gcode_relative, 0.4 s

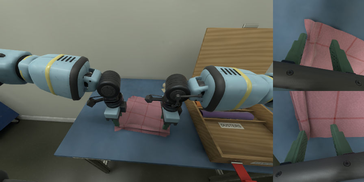R 439 -104 56, 0 -1 -100, 100 1 0, 44. L 434 114 59, -1 0 -100, 100 0 -1, 44. Base. Head 5 42. Camera 207 7 450, 74 6 -67, 9 -100 0

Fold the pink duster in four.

T1 G91 G1 X22.7 Y0.1 Z16.5
T2 G91 G1 X23.1 Y0.2 Z16.0
